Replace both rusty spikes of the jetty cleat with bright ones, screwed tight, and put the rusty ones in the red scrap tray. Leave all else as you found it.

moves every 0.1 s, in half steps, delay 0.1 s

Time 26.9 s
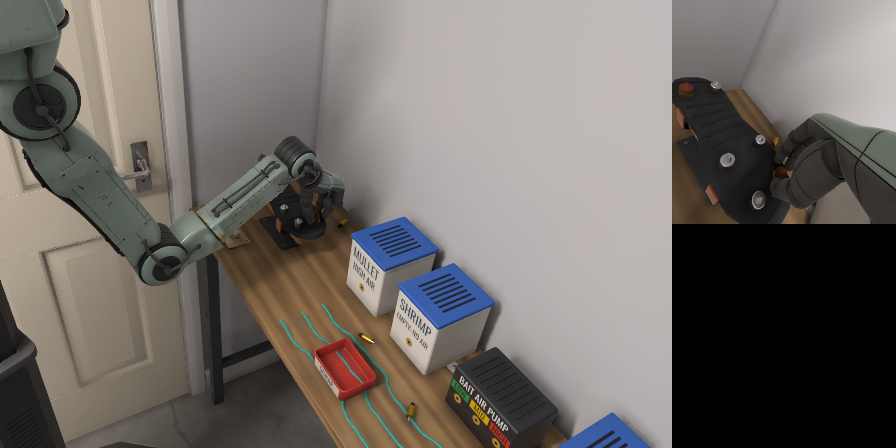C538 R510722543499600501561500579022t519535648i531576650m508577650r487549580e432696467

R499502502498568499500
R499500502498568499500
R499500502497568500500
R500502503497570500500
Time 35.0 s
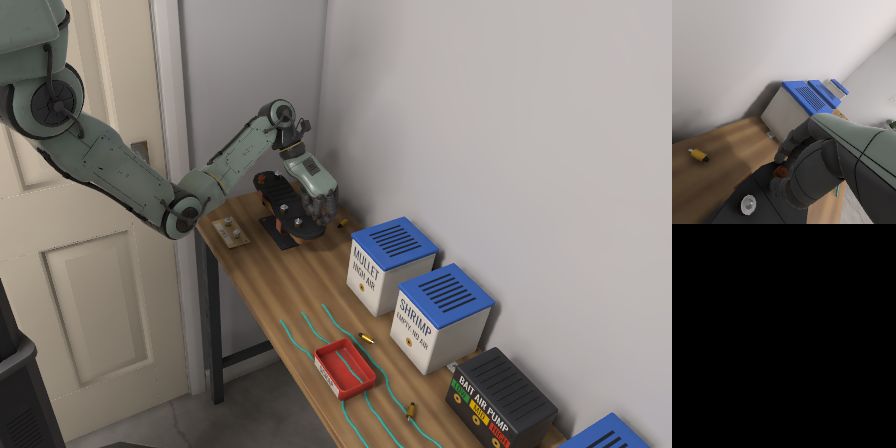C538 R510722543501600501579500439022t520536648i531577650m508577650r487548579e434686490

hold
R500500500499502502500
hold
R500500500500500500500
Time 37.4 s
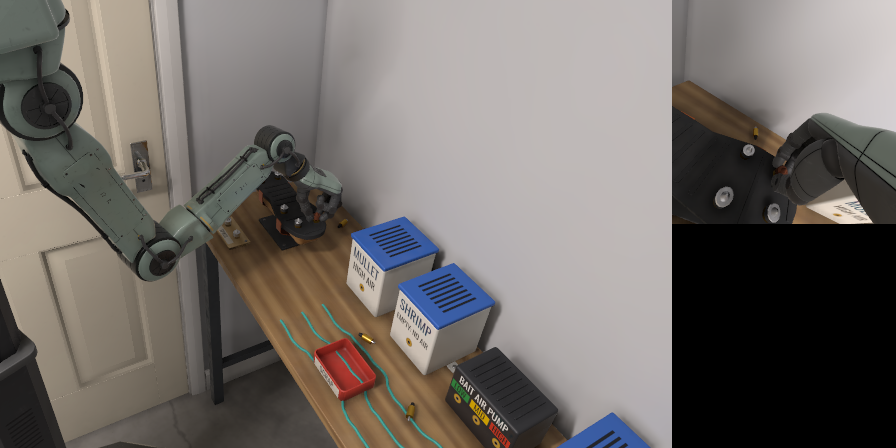C538 R509722543500600499588500547009t520541648i531568650m508570649r487549569e428696470

R501498498502434501500
R501500498502432501500r499502499
R501498498502432501500
R501498498502428501500
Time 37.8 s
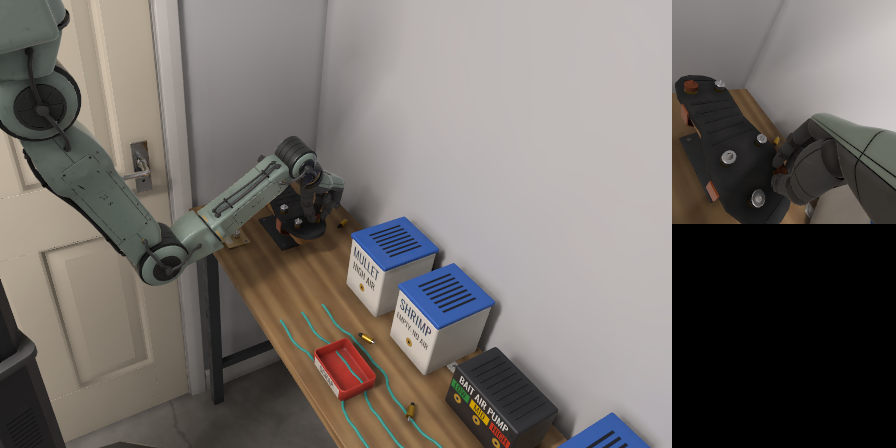C538 R509722543500600500553500585009t520541648i531568650m508570649r486551568e432696467

R503500500500426500500
R503498500499424502500
R503498500500424503500
R503498500500422503500
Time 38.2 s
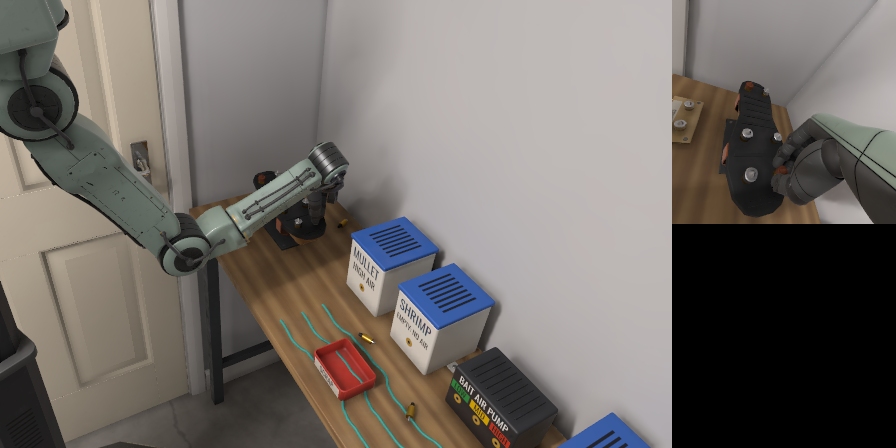C538 R510722543501600500498500600009t520541648i531568650m508570649r486552568e443691469

R503498500499420502500
R503500500499420502500
R503498500499420502500t499512497m500495498
R504498501499420502500
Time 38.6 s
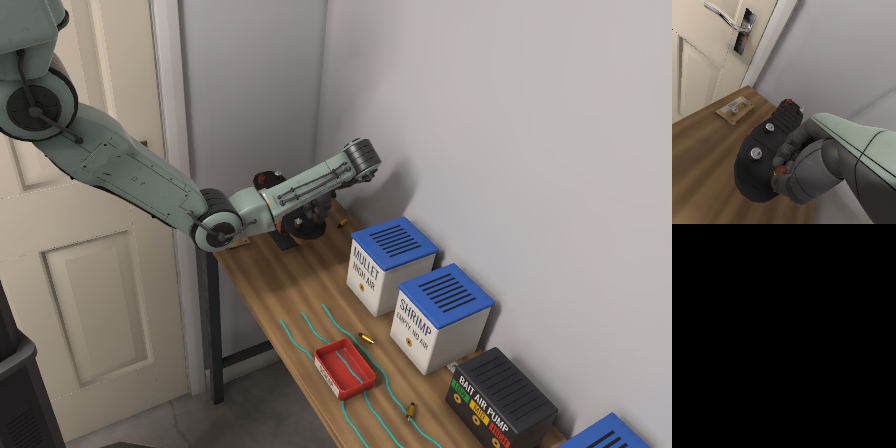C538 R510722543500600500441500580009t521541648i531568650m508569649r486552568e457680476

R503498502499426502500
R502498501500442500500
R502498501498460499500
R502498501497480500500
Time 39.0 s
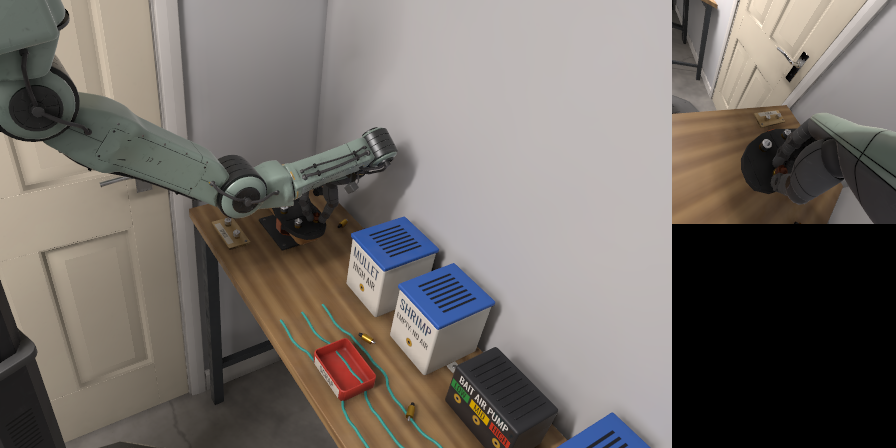C538 R510722543500600501409500542009t521541648i531569650m508570650r486552568e468666486

Rt498511496m500494497
hold
hold
Rt499507498i499495498m500496498
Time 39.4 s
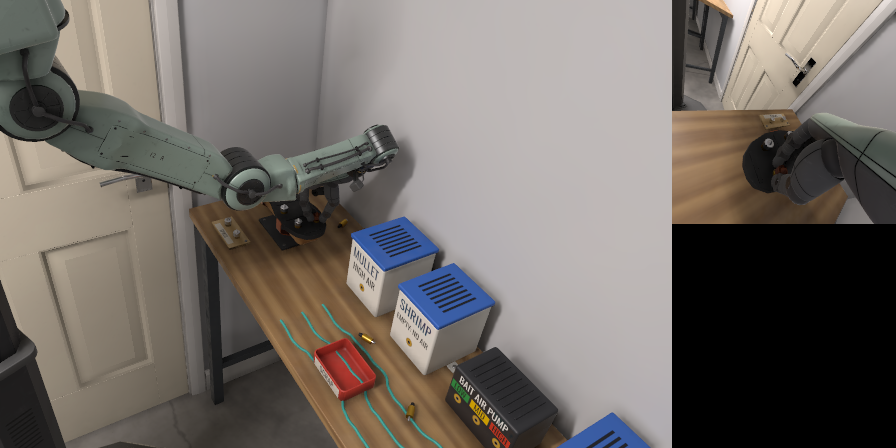C538 R510722543500600500407500537009t520541648i531569650m508570650r486552568e469663488

Rt500502500i500499500m500499500
R502498501500506500500t500499500i500501500m500501500
R502498501500514500500
R500500500498526499500t500499500i499501500m500501500
R500500500497538500500t500499500
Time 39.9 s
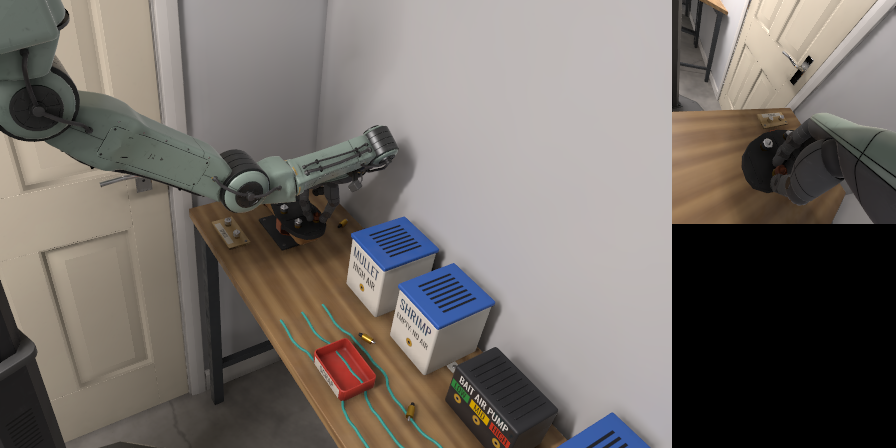C538 R510722543500600501409500541012t521540648i531571651m508572650r486552568e469664487

R500500500500554500500t500496500i500503500m500504500
R500500500500568500500t500495500i500507499m500505500r500498504
R500502497500576500500t499496500i500507499r501497507
R497502498500578500500t499499500i500504499r501497508
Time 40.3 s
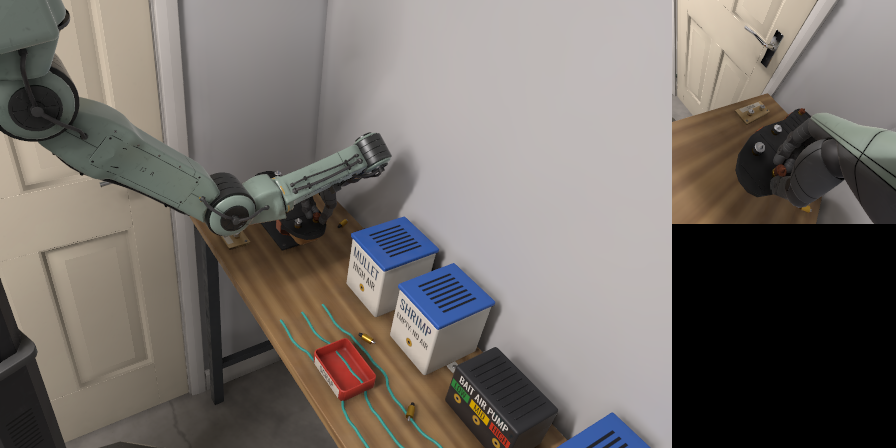C538 R510722543500600500432500574019t520536649i531574650m508575650r486552568e462675480

R497500498500578500500r500499507
R498500499500578500500i500499500r500500505
R497502500501578498500r500500503
R497502500501578498500r500500502
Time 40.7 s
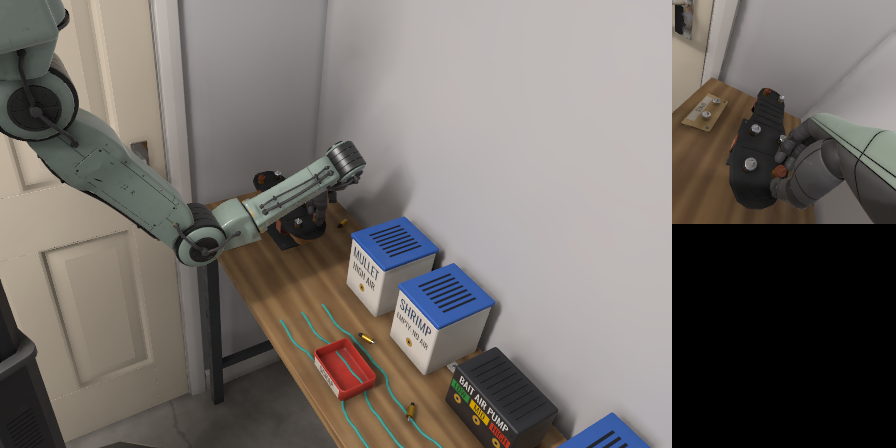C538 R510722543500600499487501599023t519535649i531578650m509577650r486549578e448688471

R497502500500576500500i500499500
R499502502500574500500
R499500502498570499500
R499502502498568499500
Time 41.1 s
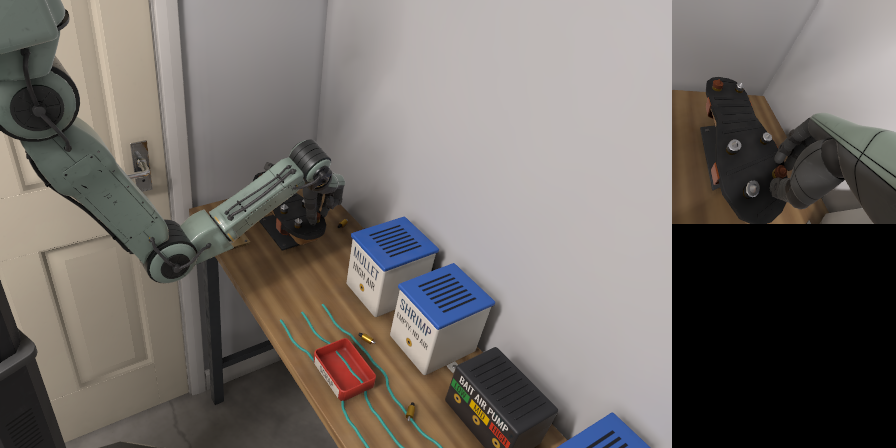C538 R510722543499600500545500590023t519535649i531577650m509577650r486549580e435695467

R499502502498568499500
R500502500498568499500
R499502502498568499500
R499502502498570499500
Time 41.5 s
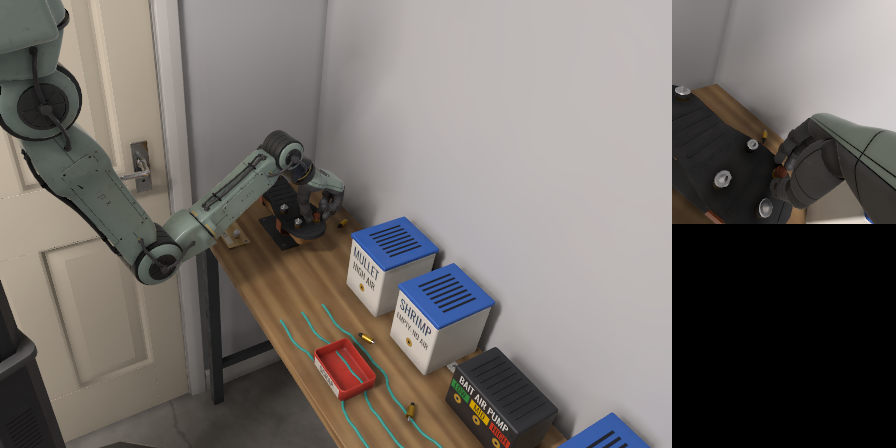C538 R510722543499600501584500555022t519535649i531577650m509577650r486549580e428697468

R499500502498570499500
R499502502497572500500
R500502503497574500500
R500500503497576500500
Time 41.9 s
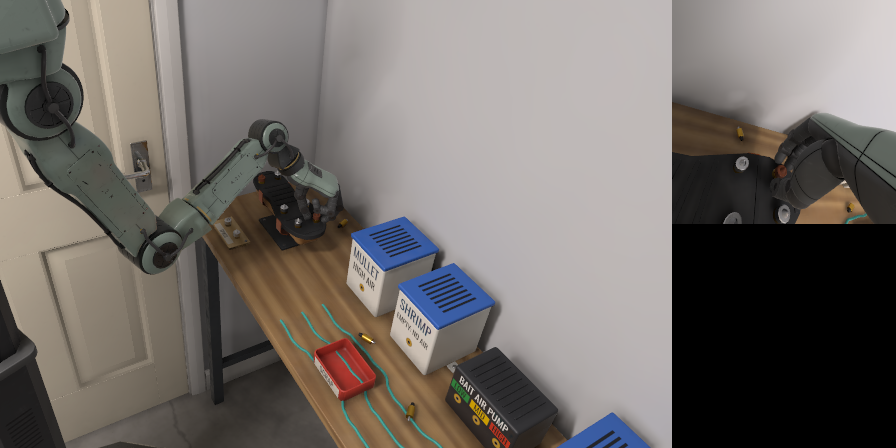C538 R510722543500600501600500503022t519535649i531577650m509577650r486549580e428695475

R499500502497578500500
R499500502497562500500
R499500502498542503500
R500500500498526503500
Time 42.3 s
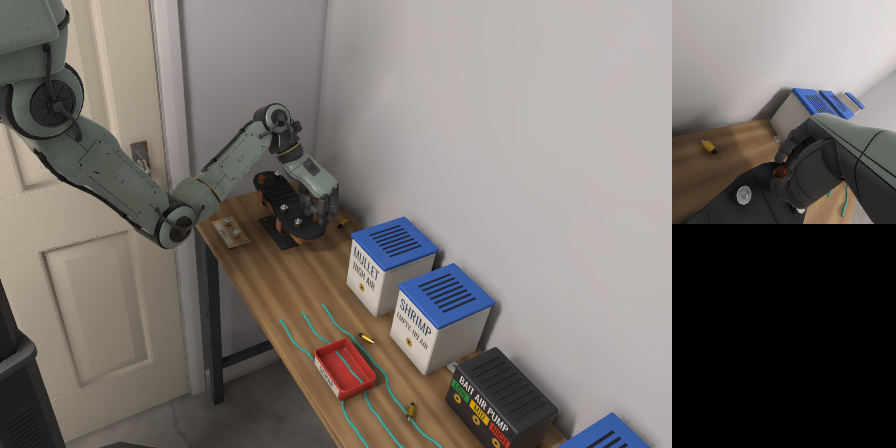C538 R510722543501600501587500450022t519535649i531577650m509577650r486549580e432688487

R500500500497514500500
hold
hold
hold
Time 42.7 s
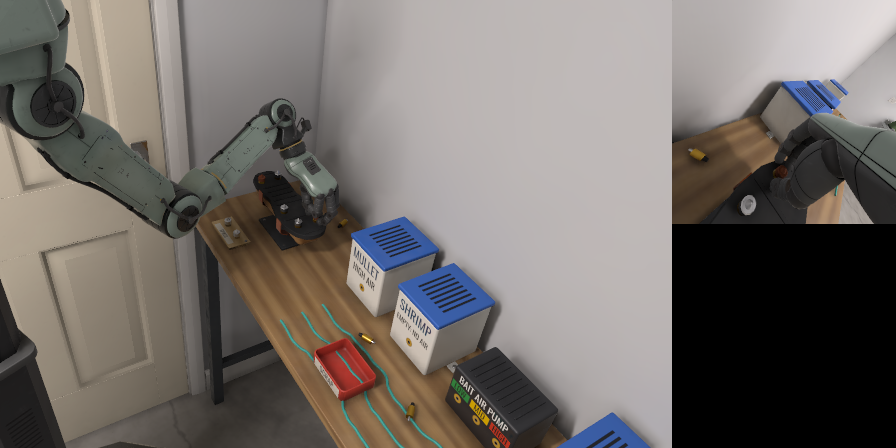C538 R510722543500600500579500439022t519535649i531577650m509577650r486549580e434686490

Rt500502500i500498500m500497500
Rt500504500i500496500m500494500
Rt500504500i500496500
Rt500504500i500496500m500494500
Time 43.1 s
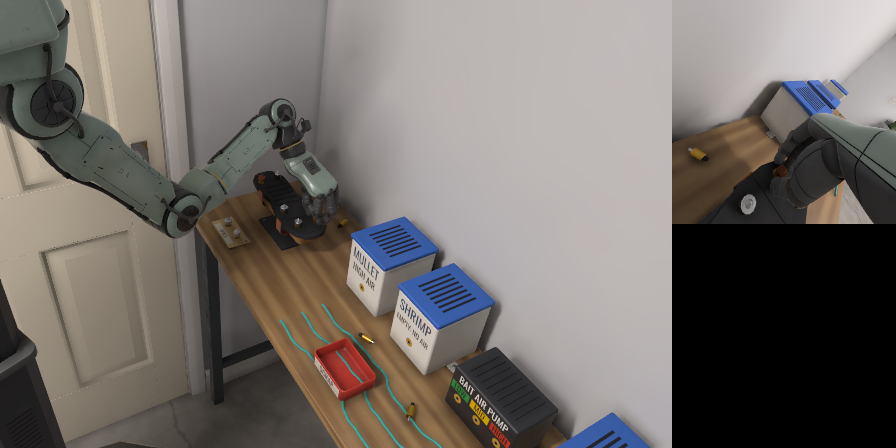C538 R510722543500600500579500439017t520538649i531574650m509573650r486549580e434686490

Rt500504500i500496500m500499499
R500500500502498501500t500501500i500496500
R500500500502496501500t500499500i500495500
R500500500500492500500t500503499i499499500m499496499
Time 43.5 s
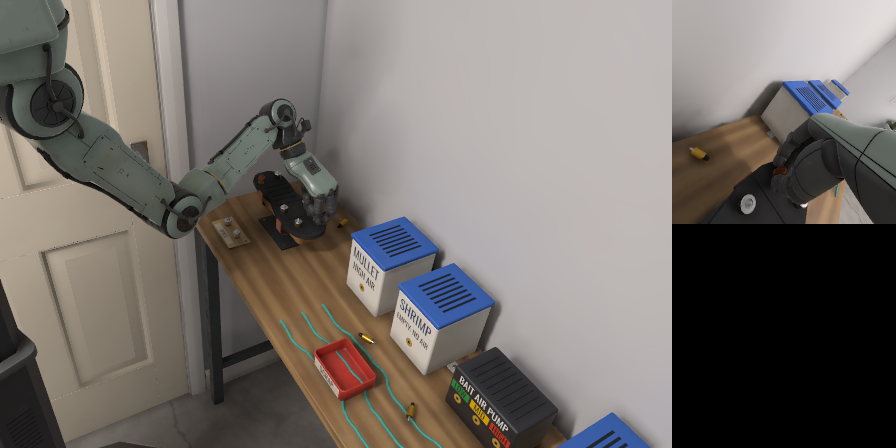C538 R510722543500600500580500440013t520540649i531570650m509572650r486549580e434686490

R498500499498478499500t501510497i499497498m499494498r500500498
R497500500500462500500t501513496i499497498m499493498r500500496
R498500499500444500500t501513496i499495498
R498498499500428500500t500514496i499493498m500493497r500500497
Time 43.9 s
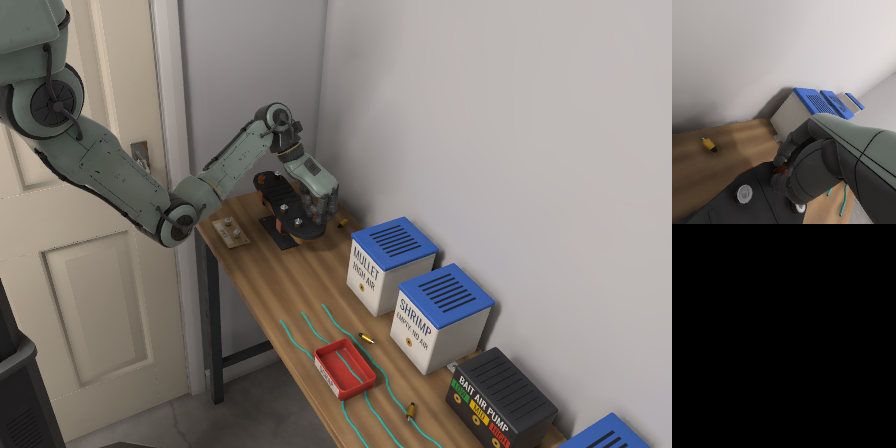C538 R509722543499600500591500460009t521542648i531570650m508571650r486549577e432689486

R500498497503422500500t500515496m500493497r500500497
R501500498503424500500t499514496r500500497
R501498498501428498500i498493497r500501497
R501500498500430500500r500501497
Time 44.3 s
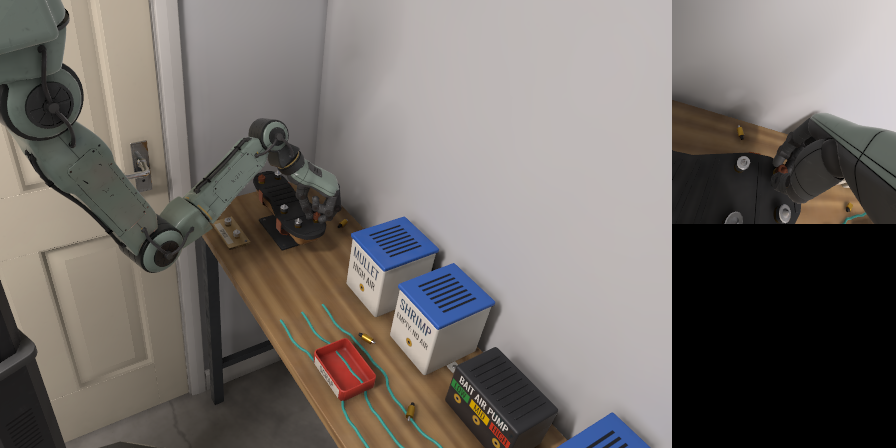C538 R509722543500600499599500517008t521542648i531569650m508570650r486549573e428695474

R503500500502432501500
R501498498502432501500t498514495r500501497
R501498498502432501500
R503500500502432501500
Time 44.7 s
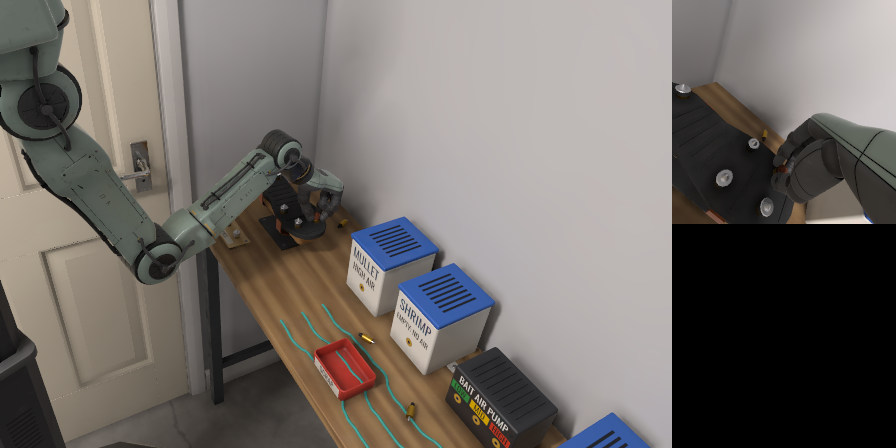C538 R509722543500600499576501565008t521542648i531570649m508570650r486550570e429697468

R503498500502432501500r500501498
R503498500502430501500
R502498501502428501500
R502498501502426501500
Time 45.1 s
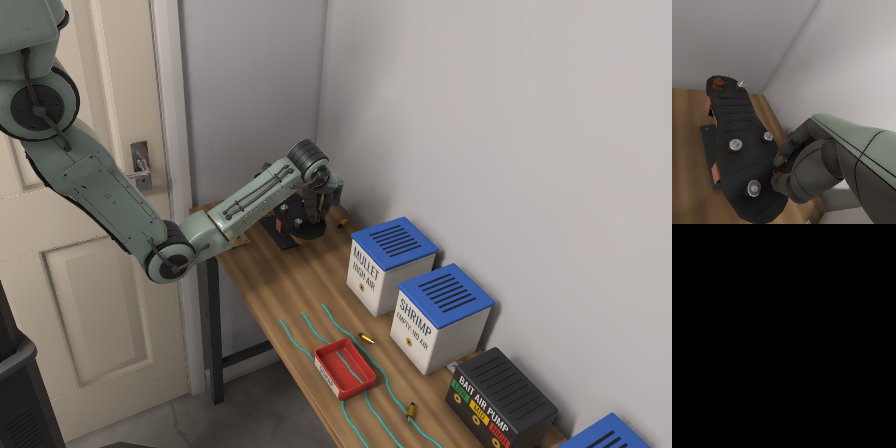C538 R509722542501600500532500595009t521542648i531570649m508570650r486551568e436694467

R503498502500422503500
R503498502499420502500
R503498502499418502500
R503496502500416503500t497515495
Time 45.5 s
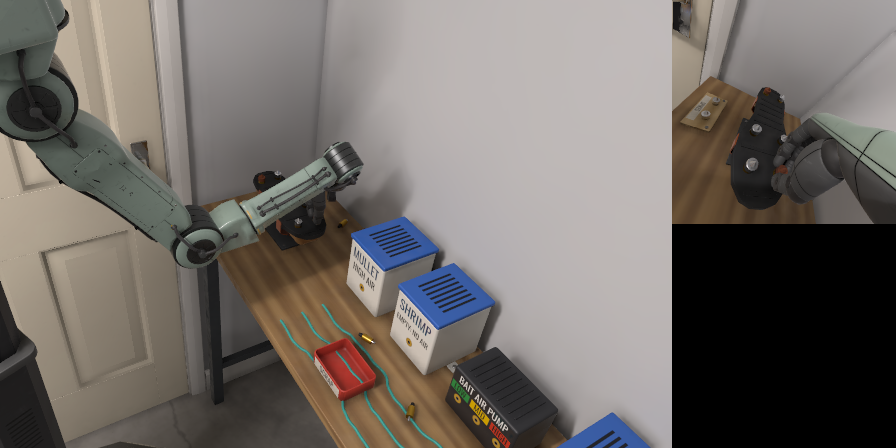C538 R510722542501600500473500596009t521542648i531569649m508570649r486551567e449687471

R503496502500418503500
R502496501499422502500
R500496503499432502500
R500494503499446502500
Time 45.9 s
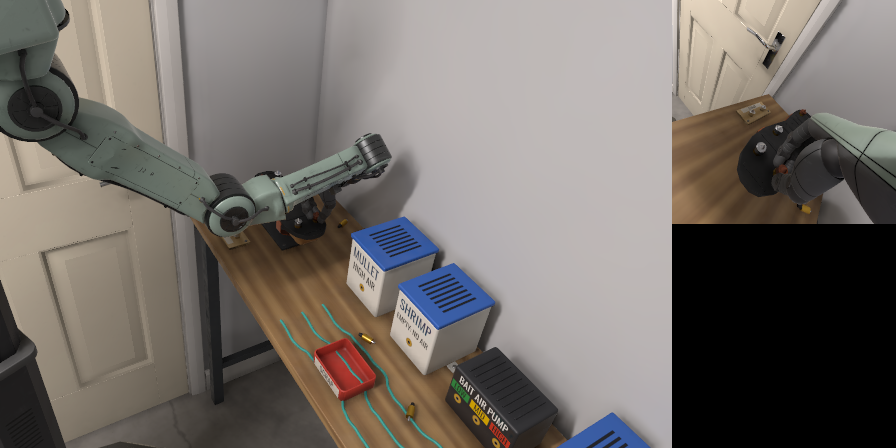C538 R510722542500600501422500563009t520542648i531569649m508571650r486551567e463674481

R500492503498466499500
R500492503498486499500
hold
R498498499
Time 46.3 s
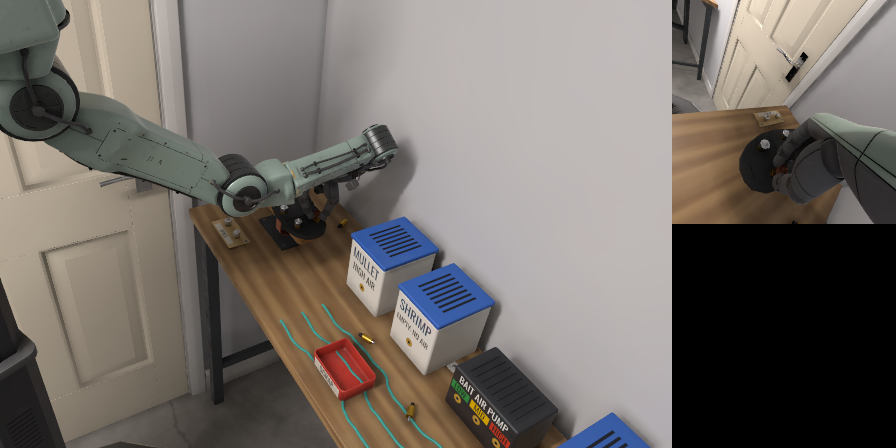C538 R510721543500600501411500545009t519542648i531569649m508571650r486551567e468666486

hold
hold
R500498500499502502500
R500492500499508502500
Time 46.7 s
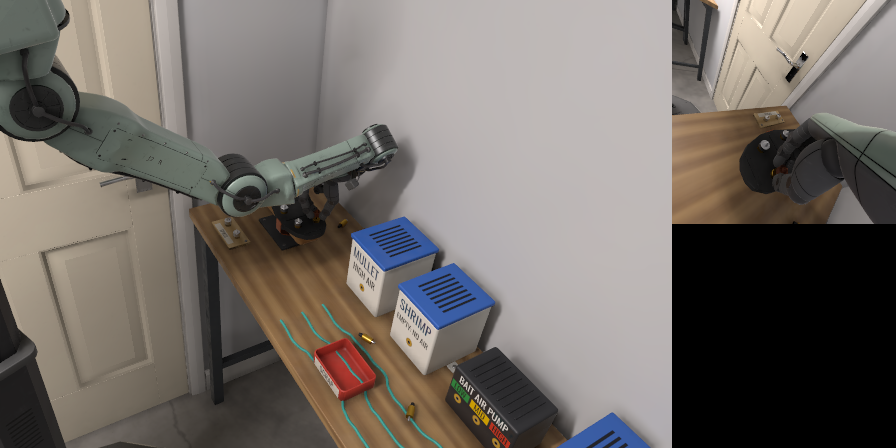C538 R510721543500600500411500545009t519542648i531569649m508571650r486551567e468666487

R500484500500516500500
R499476494501530498500
R501470488502544497500
R503474475504548495500
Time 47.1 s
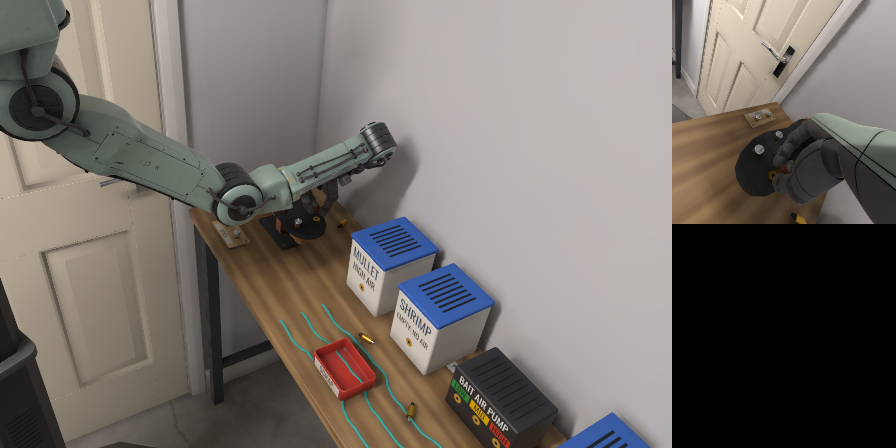C538 R510716542501600500420501560009t519542648i531569649m508571650r486551567e466669484

R506482465506548492500
R506486457507548490500
R507490449510550490500
R509496440511554488500
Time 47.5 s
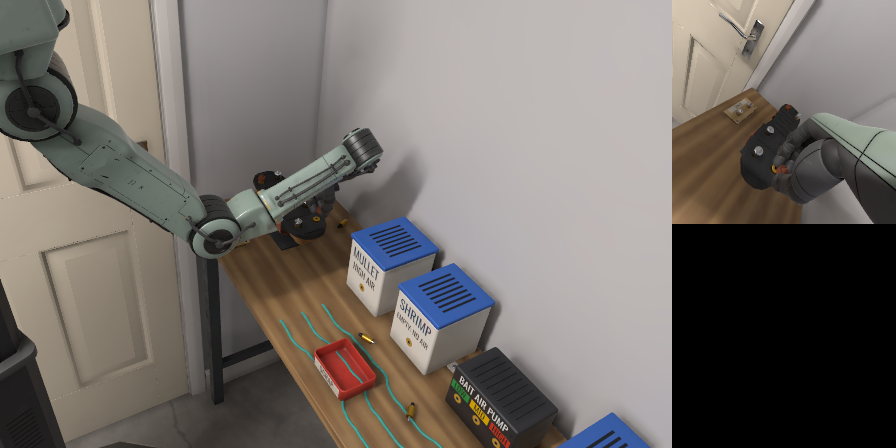C538 R512712534508600504448501586009t519542648i531569649m508571650r486552567e457681473

R511498429515558486500
R512500422519560484500
R512500418522562484500
R512502418523562485500
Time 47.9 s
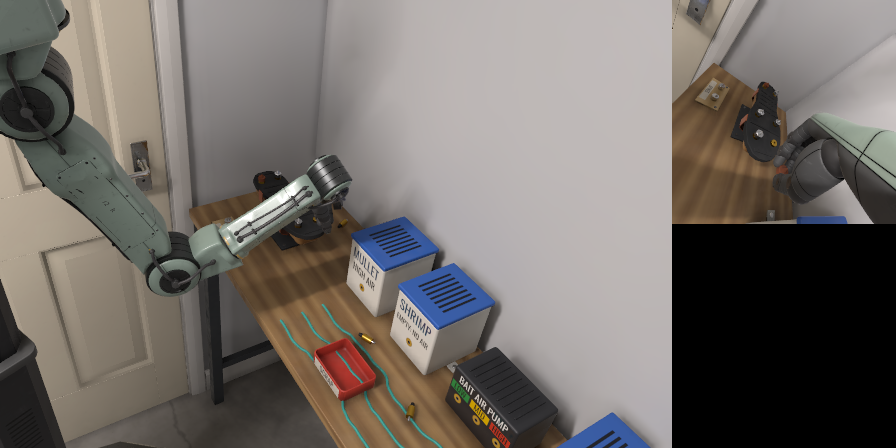C538 R515711518522597510491492599009t518542648i531569649m508571650r486551567e441694458

R514504419527562487500
R514506419527562490500
R516512420525562493500
R514516422525562496500
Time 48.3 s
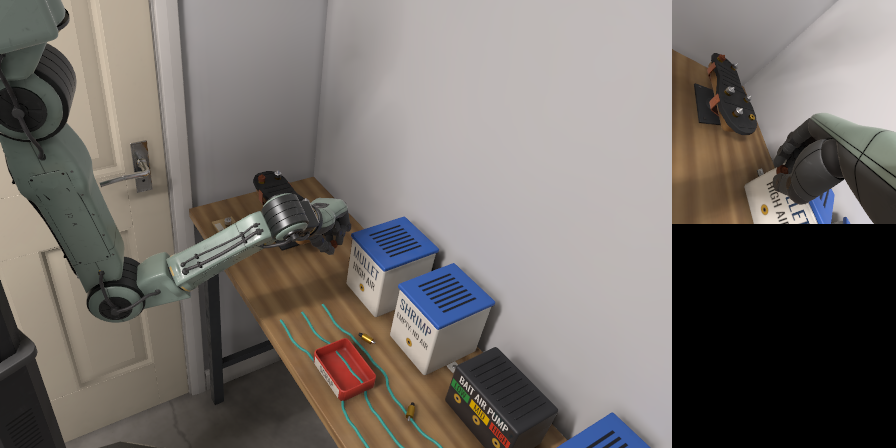C538 R519712501535592516536471589009t518542648i531569649m508571650r486551567e418702447

R515520424524562500500
R515522427524564505500
R515526432521562505500
R514528436520558507500
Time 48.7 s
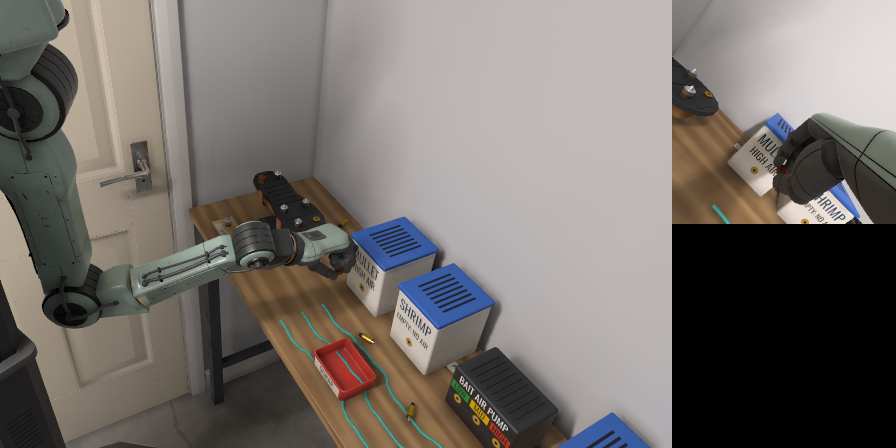C538 R522715484541590515573458554009t518542648i531569649m508571650r486551567e401703443

R515528442517556507500
R515528444514554508500
R513528448514552508500
R513526448514552508500
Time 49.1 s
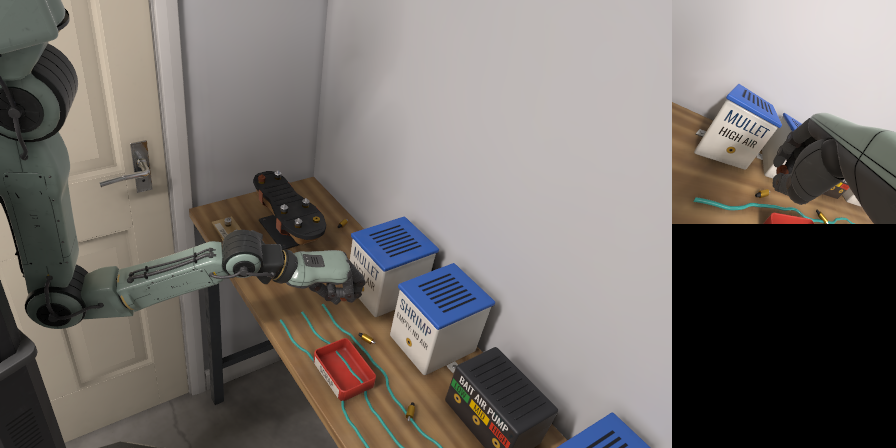C538 R525721471540591511590458514009t518542648i531569649m508571650r486551567e394703442

R513526448513552507500
R514526446513552507500
R514528443514556508500
R514528443515556506500t500514495i499494498m500491496
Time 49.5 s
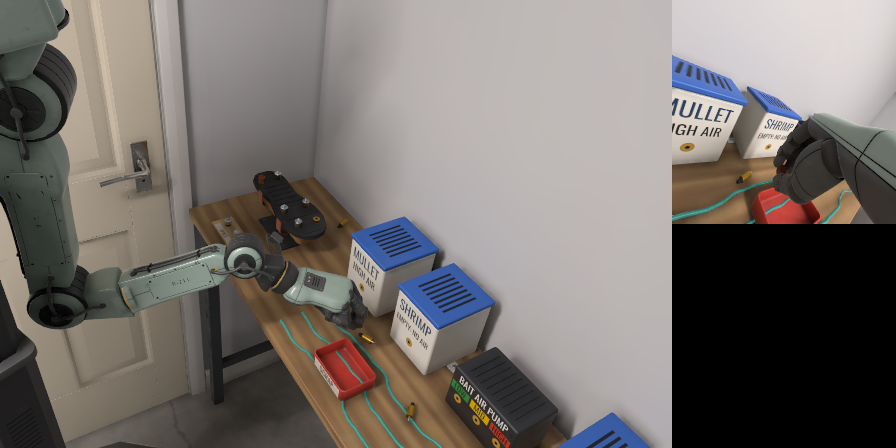C538 R528726458539592507589464472009t518542648i531569649m508571650r486551567e394703442

R514526446514554505500
R512524452509548504500
R509518467505534504500
R506510482503520502500
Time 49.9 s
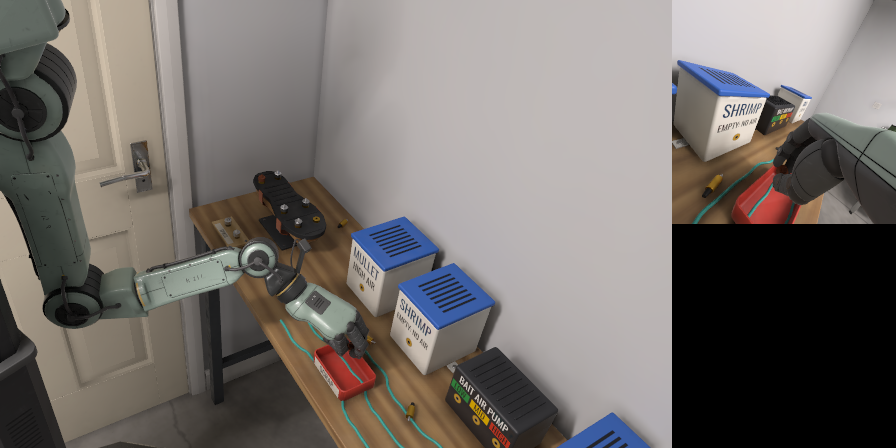C538 R530731447538592502573471438009t519542648i531569649m508571650r486551567e400703443

R501506491
R501502496499504502500
hold
hold
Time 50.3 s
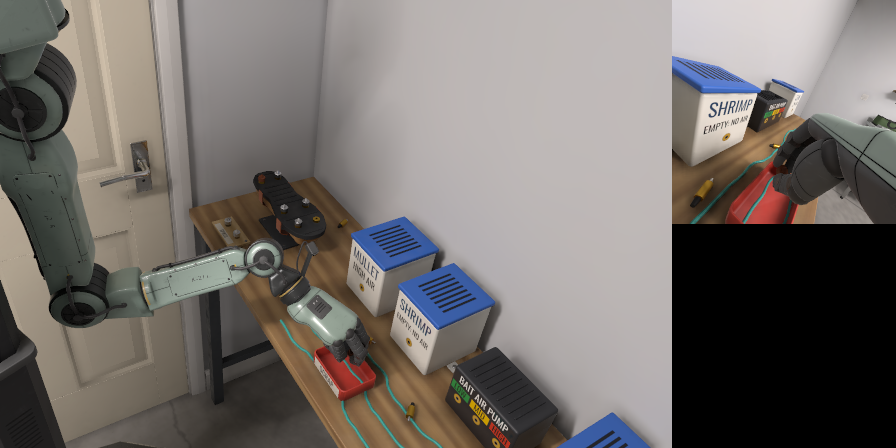C538 R531732445537593501569473433009t519542648i531569649m508571650r486551567e403703444

R500512500
R500524500
R500536500
R499546502
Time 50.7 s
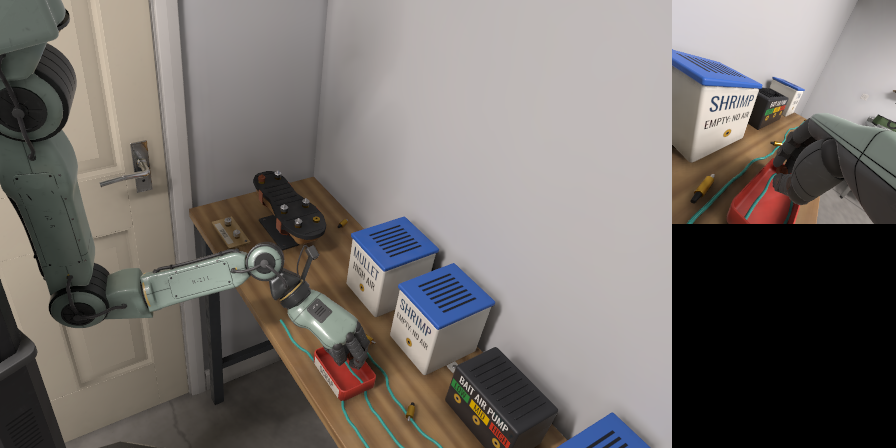C538 R531736445537593500569473433009t519542648i531569649m508571650r486551567e403703444

R499542502t501514496
R500532500
R500524500
R500516500
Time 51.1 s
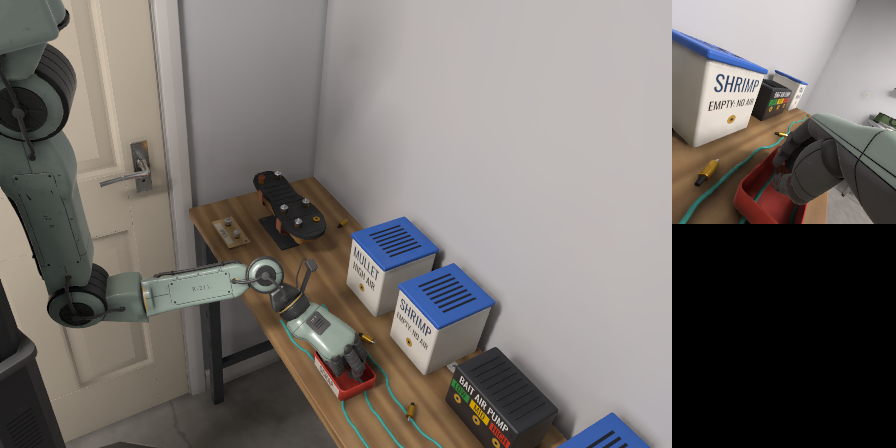C538 R531744445537593500569473433009t519542648i531569649m508571650r486551567e402703443

R500508500
hold
R500504500
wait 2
Rt500507498i499497499m500495498
Rt500499500i500499500m500499500
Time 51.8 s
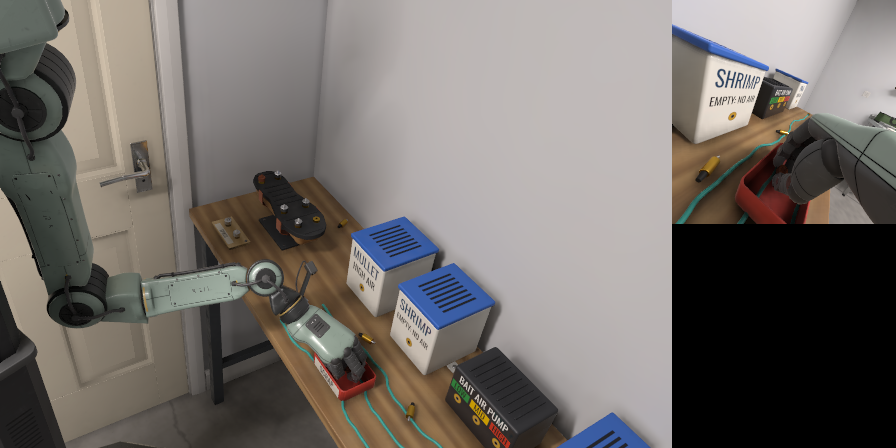C538 R531746445537593500569473433008t519543648i531569649m508571650r486551567e402703443

Ri500501500m500501500
Rt500499500
Rt500498500i500501499m500501499
hold
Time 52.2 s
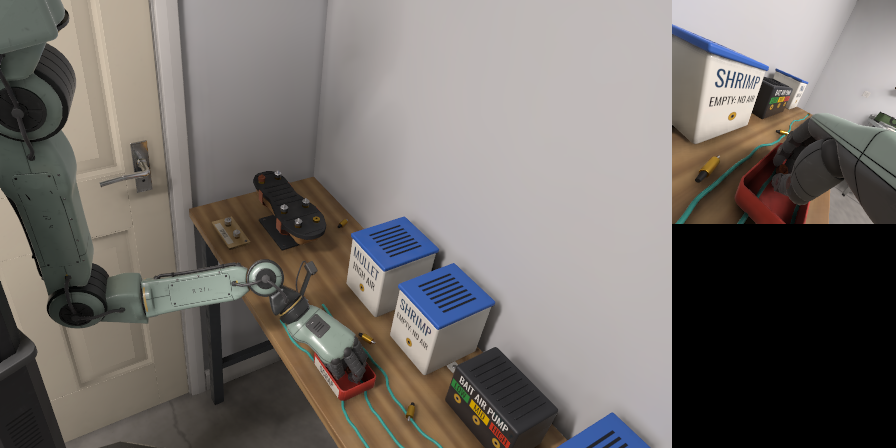C538 R531746445537593500569473433011t519542648i531571649m508573650r486551567e402703443

Rt500493501i500505500m500505500r500500501
Rt500489501i499509501m500507500r500498505
Rt500487501i499510501m500507500r500497508
Rt500486502i500504501m500503500r500497508
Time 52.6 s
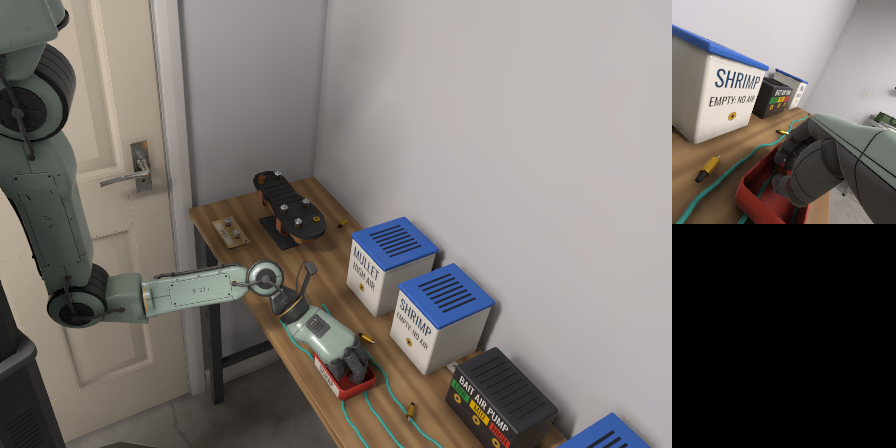C538 R531746445537593500569473433020t520540647i531578650m508579650r486550570e402703443

Rt500487502m500499500r500499507
Rt499488502i500498500
R497500500500498500500t499488502m500499500r500500503
R497488500497494500500
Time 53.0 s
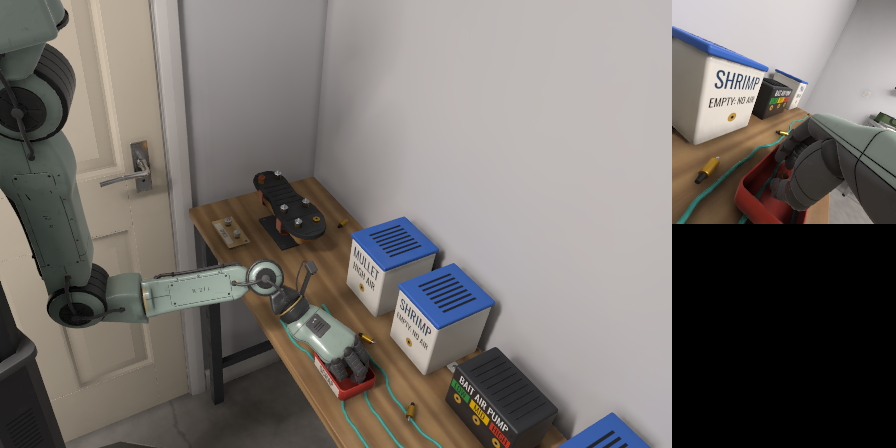C538 R531745445537593500569472433027t520534648i531580650m508580650r486548579e402703444

R496472505494486501500t499491501
R491450513492478501500t499500500
R477438532490468503500t500507499
R461436558488456506500t500508499
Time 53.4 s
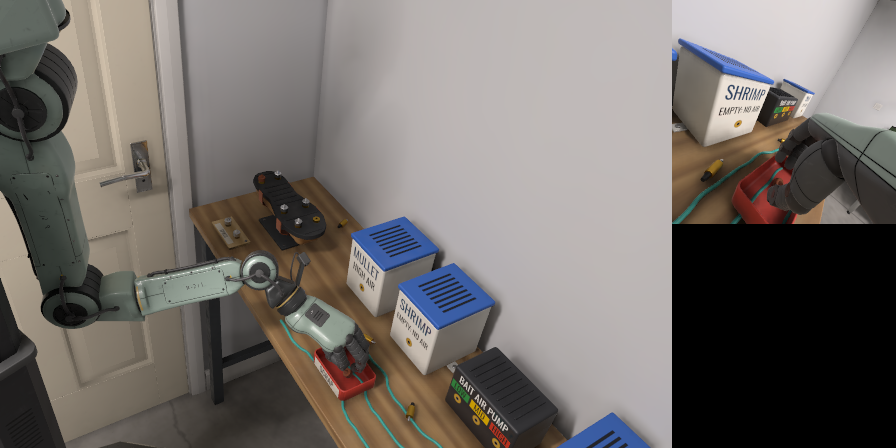C538 R529737448536593501577470444035t519525649i531579650m508580650r486548580e399703443

R448442576486448509500
R443452587486448509500
R439458592487448511500
R437460590492446511500t500501500
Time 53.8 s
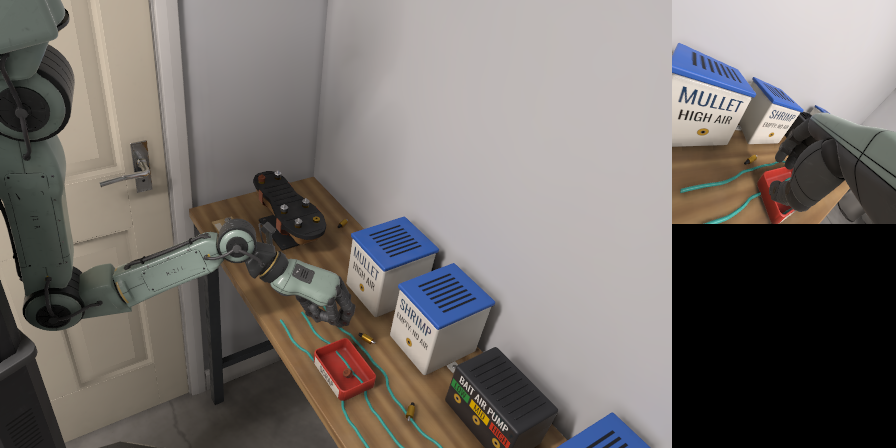C538 R517725465530595503594471480029t519532648i531579650m508580650r486548580e392703441

R437462590492446511500
R438464593493446510500
R436472597493444510500
R436484597493442510500
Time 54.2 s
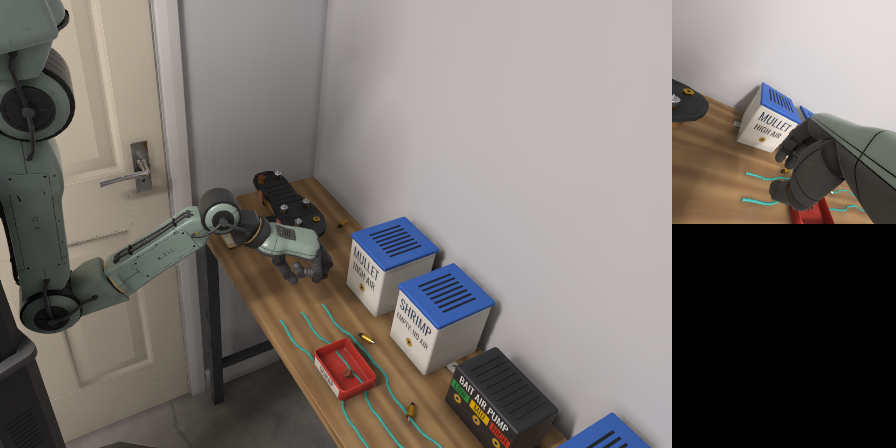C538 R503717485521598506595478522028t519532649i531579650m508580650r486548580e391703439

R436496597493442510500
R434506598493442510500
R434518598493442507500
R436530597493442507500
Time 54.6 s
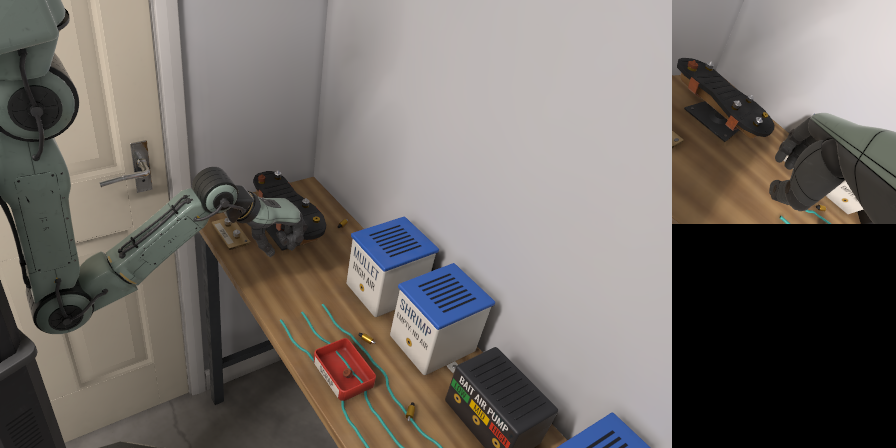C538 R488717507513599506577486562028t519532649i531579650m508580650r486548580e395703439

R435538594491442509500
R438540593494442508500
R439542592494444508500
R438544593494444508500
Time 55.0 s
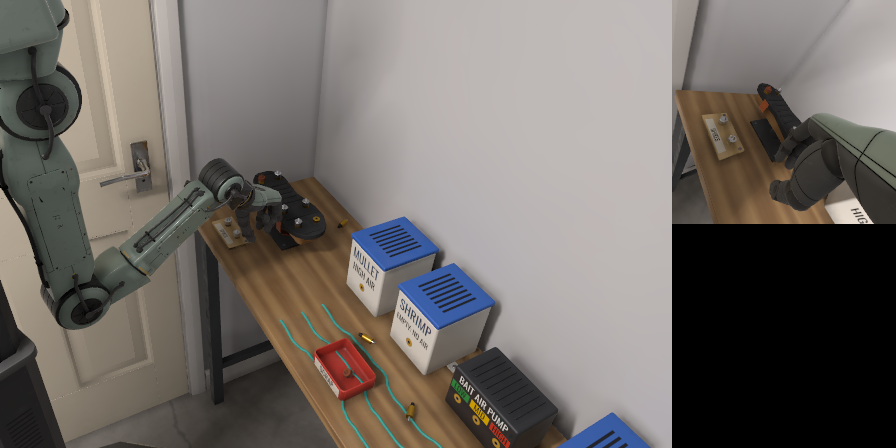C538 R473725527507600503544494590028t519532649i531579650m508580650r486548580e401703443

R440550587496446509500
R447556577497448508500
R462556556498456506500
R478552531501472506500
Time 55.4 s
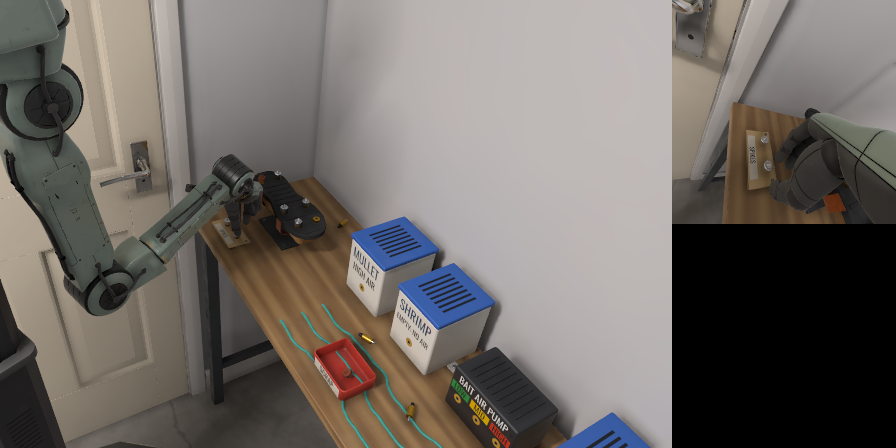C538 R461736545502600500505500600028t519532649i531579650m508580650r486548580e408703451

R492542511502484504500
R496530502502490501500
R500518500
R500508500
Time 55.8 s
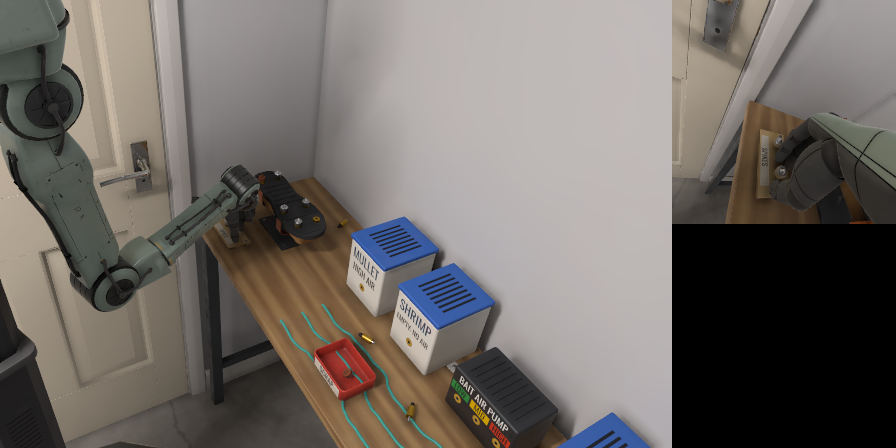C538 R459744547500600500492500600028t519532649i531579650m508580650r486548580e411702454

R500502500500500500500
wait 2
Rt500503500i500496500m500496500
Rt500505500i500495500m500495500
R500502503i500495500m500495500
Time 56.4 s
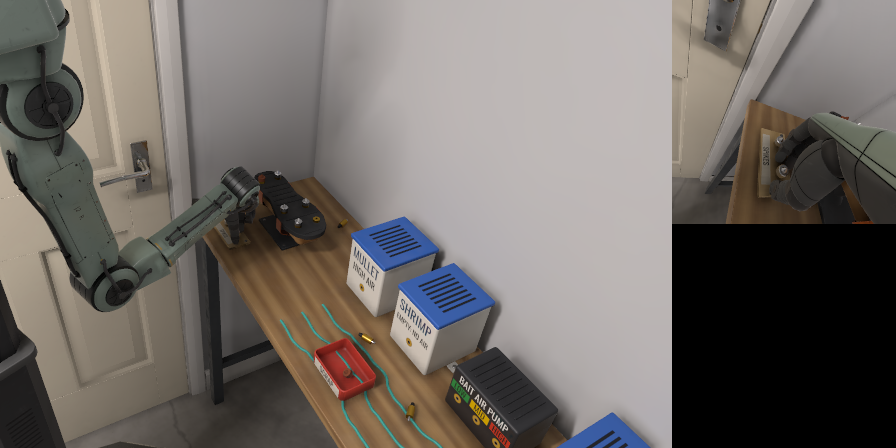C538 R459745547500600500492500600027t519533649i531579650m508579650r486548580e410702454

R500502503500498500500t500504500i500495500m500495500
Rt500504500i500495500m500495500
Rt500504500i500495500m500495500
Rt500504500i500494500m500494500
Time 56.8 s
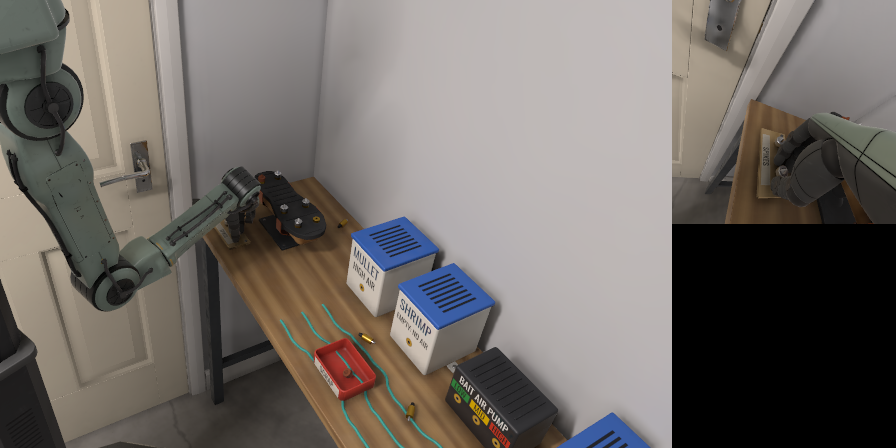C538 R459745548500600500491500600016t519538649i531573650m508573650r486548580e411702454

Rt500499500i500494500m500500499
Rt500503499i500498499m500497498
Rt501510497i499497498m500495497r500501498
R501492498500498500500t501513496i499497497m500493497r500500496
